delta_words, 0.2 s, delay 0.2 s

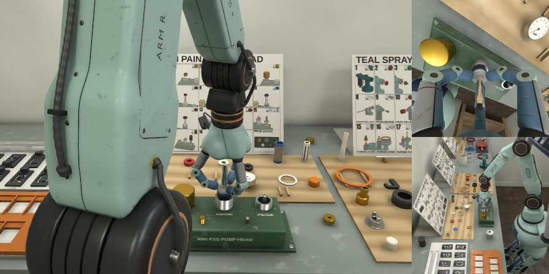R 39 413 584, 0 100 1, 100 0 -1, 24, tips 0 -22 133, 18 9 133, -15 9 133. Base. Camera 501, 0 45 89, 100 0 0

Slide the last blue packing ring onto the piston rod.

R left 45 up 17 away 12 open 20t500492500i508505500m489506500
